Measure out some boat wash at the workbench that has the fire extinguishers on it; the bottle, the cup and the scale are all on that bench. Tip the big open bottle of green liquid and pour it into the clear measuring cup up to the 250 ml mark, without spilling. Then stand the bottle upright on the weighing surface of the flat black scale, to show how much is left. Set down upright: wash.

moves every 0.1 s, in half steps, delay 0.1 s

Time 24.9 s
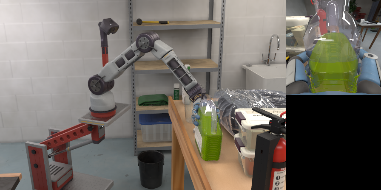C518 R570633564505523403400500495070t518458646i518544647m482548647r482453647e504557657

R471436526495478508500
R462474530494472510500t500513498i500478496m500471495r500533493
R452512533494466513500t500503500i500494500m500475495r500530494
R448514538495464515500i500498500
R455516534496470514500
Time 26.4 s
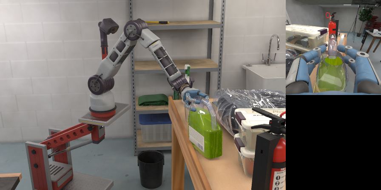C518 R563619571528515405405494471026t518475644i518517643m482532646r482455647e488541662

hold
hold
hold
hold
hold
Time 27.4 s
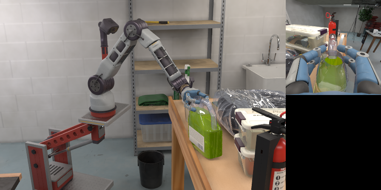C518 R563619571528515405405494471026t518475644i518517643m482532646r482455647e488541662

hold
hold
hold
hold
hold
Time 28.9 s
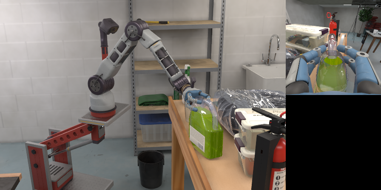C518 R565619572528515405405493471026t518475644i518517643m482532646r482456647e490542662

R499516503t500499500m500482496r500532494
R498516501t500490503i500511504m500493500r500520499
Rt500474504i500531505m500517503r500496502
Rt500464502i500543503m500532500r500479500
R496514500t500472499i500539499m500533498r500475498
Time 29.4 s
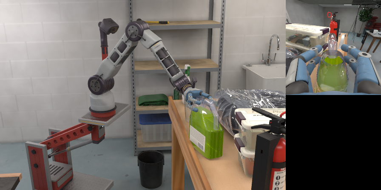C518 R565620572528516405405493471077t518450649i518543649m482547649r482450649e490542662

Rt500483498m500521497r500480497
Rt500491499m500508498r500492498
Rr500499500
hold
Rt500501500i500501500
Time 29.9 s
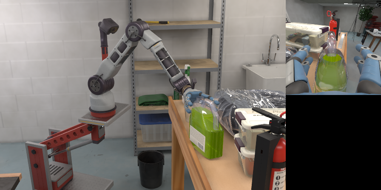C518 R565621572528516405405493471120t518431647i518567646m482567646r482432646e490543662

hold
hold
hold
hold
R495502515t500498500i500502500m500502500r500498500
R489502532
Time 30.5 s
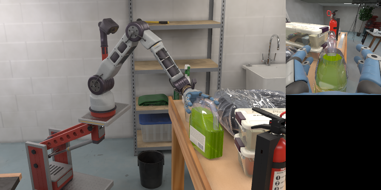C518 R565622572528517405405493471119t518432647i518568646m482567646r482432647e490542662

R484502551t500496500i500504500m500505500r500496500
R480506561502500499500t500499500i500501500m500501500r500499500
R479512571502498496500t500497500i500503500m500503500r500497500
R479514575502498496500t500497500i500503500m500502500r500497500
R481518574504498495500
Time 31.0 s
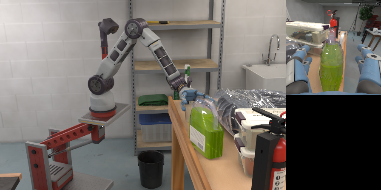C518 R561623587529517406405494470126t518428647i518572646m482572646r482428646e488538670

R483518566504498495500
R487516549504498495500
R493512535502498496500
R496506516
hold
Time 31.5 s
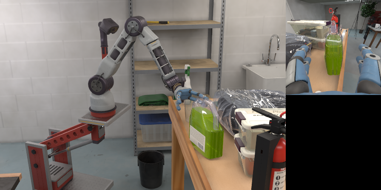C518 R557627600532518407405499468126t518426647i518574646m482574646r482426646e488537675

hold
R503510489t500501500i500499500r500501500
R506520475497498499500t500502500i500497500m500498500r500502500
R513534460t500503501i500495502m500494502r500504502
R514542450495496499500t500508503i500488504m500487504r500511504
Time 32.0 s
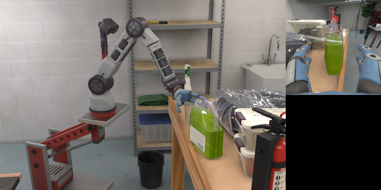C518 R559631596532517407406499467126t518428647i518571647m482571647r482428647e491540671

R518552440494496497500t500502500i500498500m500498500r500503500
R517554439494496497500t500502500i500495501m500496501r500504501
R519548445494496497500t500509502i500485503m500485503r500514503
R514540452t500500499i500502499m500501499r500498498
R513532460496498498500t500501498i500502497m500502497r500497497
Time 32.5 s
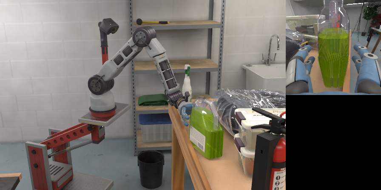C518 R563643582535512407407499464106t518437649i518559650m482558650r482440650e501552659

R512526465495500499500t500500497r500494496
R510524471495500499500t500504499i500500498m500500498r500500498
R507520477t500504500i500497500m500497500r500503500
R505510488t500504501i500496501m500495501r500504501
Rt500508501i500489502m500489502r500511502
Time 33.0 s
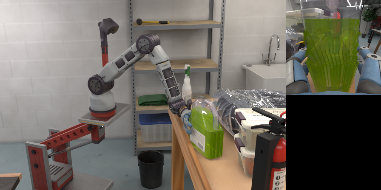C518 R565648575535508407407499464106t518439647i518561647m482561647r482437647e504559654

Rt500499500i500500499m500500499r500500499
R500500500t500498500i500500499m500499500r500500499
Rt500497499m500503499
R501500495i500499500m500499500r500501500
R504500491t500505500i500492501m500493500r500509501
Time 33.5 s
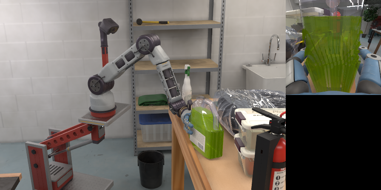C518 R565648575536508407407499464103t518440647i518559647m482558647r482440647e504559654

R505500488t500501500i500501500m500501500r500501500
R504500491i500502500
R504500491
R504500491
R504500491
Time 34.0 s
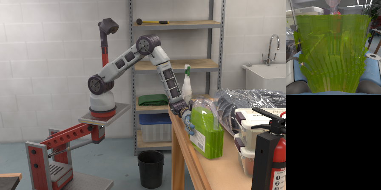C518 R567648572536509407407499464101t518441647i518558647m482558647r482442647e504560653

R502500492
hold
R500500500r500501500
hold
Rr500502500
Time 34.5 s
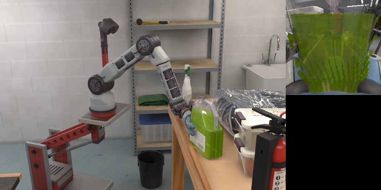C518 R567648571536509407407499464102t518441647i518558647m482559647r482441646e504560652

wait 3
R499500503t500501500r500502501
R499500505t500503500i500497500m500496500r500506501
R500500504t500507501i500491501m500491501r500511501
Rt500507501i500491501m500491501r500510501
Rt500506500i500492500m500493500r500508500
Rt500505500i500494500m500494500r500506500
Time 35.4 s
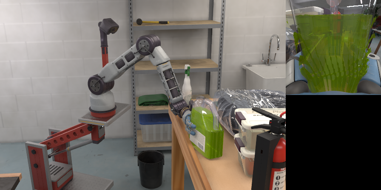C518 R567648572535509407407499464088t518448647i518552648m482551648r482451647e504560653

Rt500504500i500492500m500493500r500507500
Rt500504500i500491500m500491500r500508500
Rt500504500i500489500m500490500r500510500
Rt500505500i500488500m500489500r500511500
Rt500505500i500487500m500487500r500513500
Rt500506500i500485500m500485500r500514500
Rt500507500i500483500m500484500r500515500
Rt500508499i500482499m500482499r500517499
Rt500509499i500480499m500481499r500518499
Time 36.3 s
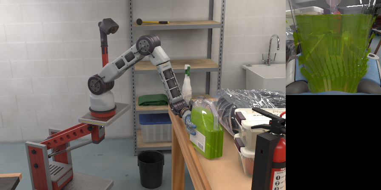C518 R567648572535509407406499465081t518453647i518550647m482549647r482453647e504560653

Rt500510500i500479499m500479499r500520499
Rt500511499i500477498m500478498r500521498
Rt500512499i500476498m500476498r500523498
Rt500513499i500474498m500475498r500524498
Rt500514499i500473497m500473497r500526497
Rt500515499i500471497m500472497r500527497
Rt500516499i500470497m500470497r500529497
Rt500517498i500468496m500469496r500530496
Rt500518498i500467496m500467496r500531495
Rt500519498i500465495m500466495r500533495
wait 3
R501498502
R501496502
R500492500
R500486500
R500482500
R501478502
R501472502
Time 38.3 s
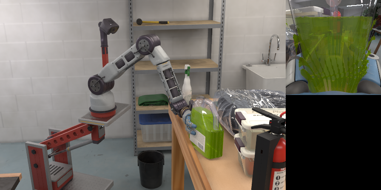C518 R567648572535509407407499465080t518454647i518550647m482549647r482453647e504559653

R501470502
R498472501
R498476501
R498472501495500499500
hold
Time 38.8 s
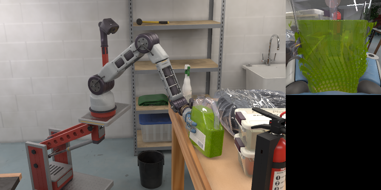C518 R567645572535510407407499464080t518454647i518549647m482549647r482453647e502557654

hold
hold
R501478502494498501500
R501466502492496502500
R499454503490494506500
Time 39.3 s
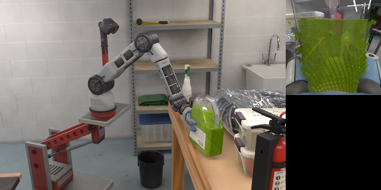C518 R567643572536509407407498463080t517454647i518549647m482549647r482453647e501555654

R499452503489494509500
R499450505486492508500
R497450506485490506500
R491456508486488508500
R486460508488488507500
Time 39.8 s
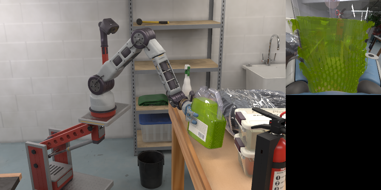C518 R567634573542506410410488457080t517453647i518549648m482549647r482453647e496550656

R477466511488486507500
R469470514486484508500
R462478518487482510500
R456482519487480510500
R451486520486478508500
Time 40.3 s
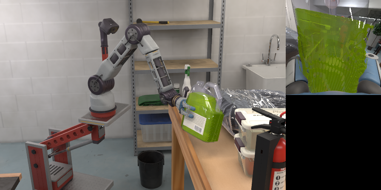C518 R561629577554504416419476446080t517453647i518549648m482549647r482453647e487543655

R449488521486478508500
R449490521488478507500
R449490523488478507500
R450490522486478508500
R457490525486478508500
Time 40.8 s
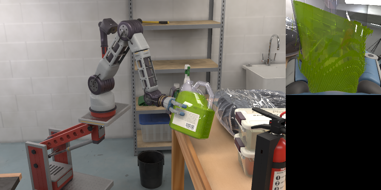C518 R548630583570504428434465434080t517452647i518548648m482548647r482452647e477539651

R470492527486480508500
R483494533483482507500
R499494538482484508500
R511494542480484509500
R523494547479486508500
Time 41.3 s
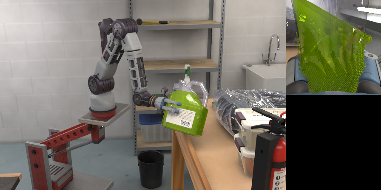C518 R544631592580505440450451428080t517452647i518547648m482547647r482451646e474538650

R529496550479488508500
R529498545479490508500
R528496539478492506500
R521494532480494505500
R517494529480496505500
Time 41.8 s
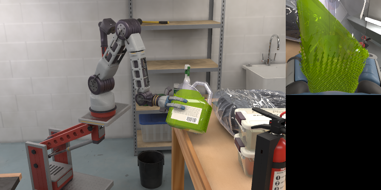C518 R551633602585504447461438432080t517450647i518546648m482544648r482449646e478539652

R513492525480496505500
R512494521480498505500
R511492519480498505500
R508492518481500504500
R507492517481500504500
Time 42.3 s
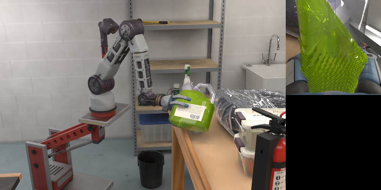C518 R555634608586504449468425441080t518449647i518545648m482543648r482448646e482540654

R507494517481500504500
R506492515483500503500
R505492513485500502500
R504490511487500501500t501532496i500464491m500466491r500546492
R503490505490500499500
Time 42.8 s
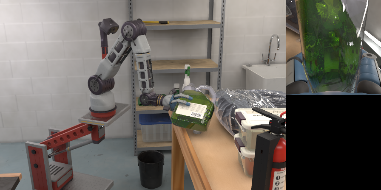C518 R557636613586503448474416452080t518448647i518544648m482543648r482447646e486541657

hold
hold
R499488503
hold
hold
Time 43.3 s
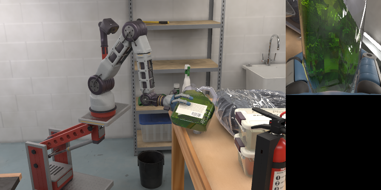C518 R557636613585503448474415453079t518448647i518544648m482542648r482447645e486542657

hold
hold
hold
hold
Rt501534495i500465491m500467491r500548492
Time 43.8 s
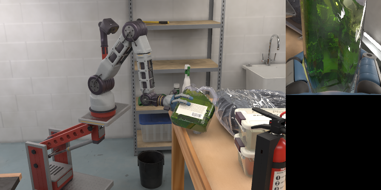C518 R557636613586503448474415453079t518447646i518543648m482541647r482446645e486542657

hold
hold
hold
hold
hold
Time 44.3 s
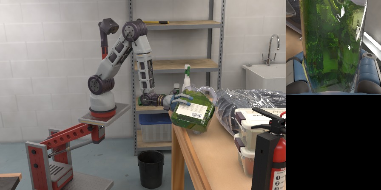C518 R557636613586503448474415453079t518447646i518542648m482540647r482445645e486542657

hold
hold
hold
hold
hold
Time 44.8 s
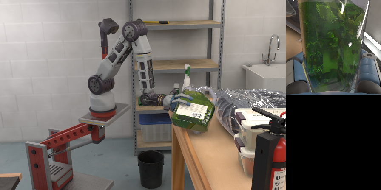C518 R557636613586503448474415453079t518447646i518542647m482540647r482445645e486542657

hold
hold
hold
hold
hold
